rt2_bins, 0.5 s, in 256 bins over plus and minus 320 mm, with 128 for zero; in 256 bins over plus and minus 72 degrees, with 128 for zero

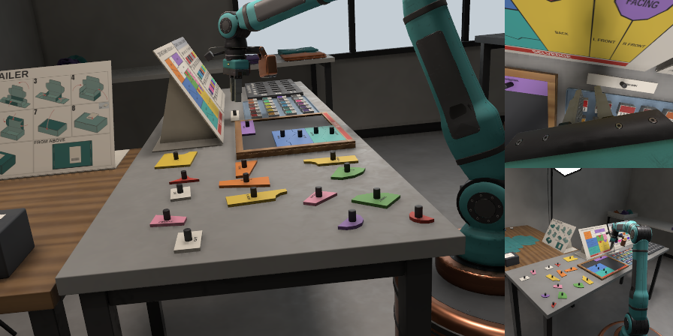R 764 -305 78, 7 6 -100, 57 -82 -1, 22. Camera 378 1248 331, 21 -93 -30, -98 -19 -9

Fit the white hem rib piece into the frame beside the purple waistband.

0 136 107 127 129 126 109 204
